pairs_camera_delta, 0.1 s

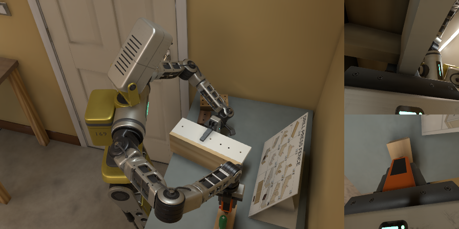R 214 344 1439, 5 69 73, 95 18 -24, 42. L 140 121 1699, -59 60 -54, -5 -69 -72, 18. Base. Camera 1445, -5 -69 -73

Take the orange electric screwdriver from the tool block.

R: position x=-2 y=-12 z=-12 rotation rx=+0.0 ry=-0.1 rz=+0.1 grip=-10 | L: position x=+0 y=-2 z=-1 grip=+18 | base forward=+0 left=+0 turn_left=+0.0
